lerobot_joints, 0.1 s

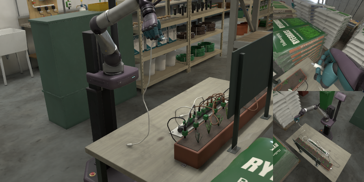R joints 57 44 87 52 104 -79 -107, 653 -244 566, 38 18 -91, 43 -90 0, 1, tips 17 35 106, 19 57 108, 7 45 63, -10 43 55, -22 42 51. Torso joints 736. Base. Camera 1399 -1239 845, -63 68 -38, 75 66 -6
{"j1.pos": 56.7, "j2.pos": 43.9, "j3.pos": 87.1, "j4.pos": 52.4, "j5.pos": 104.1, "j6.pos": -79.0, "j7.pos": -106.6, "grip.pos": 1, "thumb_x.pos": 17.1, "thumb_y.pos": 34.9, "thumb_z.pos": 106.0, "index_x.pos": 18.6, "index_y.pos": 56.7, "index_z.pos": 107.9, "middle_x.pos": 6.5, "middle_y.pos": 45.3, "middle_z.pos": 62.5, "ring_x.pos": -10.0, "ring_y.pos": 43.2, "ring_z.pos": 55.4, "little_x.pos": -21.8, "little_y.pos": 41.5, "little_z.pos": 50.6, "t1.pos": 736.4, "forward.pos": 0.0, "left.pos": 0.0, "turn_left.pos": 0.0}

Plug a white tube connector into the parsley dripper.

{"j1.pos": 54.5, "j2.pos": 45.8, "j3.pos": 90.9, "j4.pos": 48.6, "j5.pos": 106.8, "j6.pos": -78.4, "j7.pos": -118.1, "grip.pos": 0, "thumb_x.pos": 17.2, "thumb_y.pos": 42.0, "thumb_z.pos": 102.8, "index_x.pos": 20.4, "index_y.pos": 47.7, "index_z.pos": 102.0, "middle_x.pos": 6.5, "middle_y.pos": 44.5, "middle_z.pos": 63.2, "ring_x.pos": -9.9, "ring_y.pos": 42.8, "ring_z.pos": 55.6, "little_x.pos": -21.4, "little_y.pos": 41.5, "little_z.pos": 50.6, "t1.pos": 736.4, "forward.pos": 0.1, "left.pos": 0.2, "turn_left.pos": 0.0}
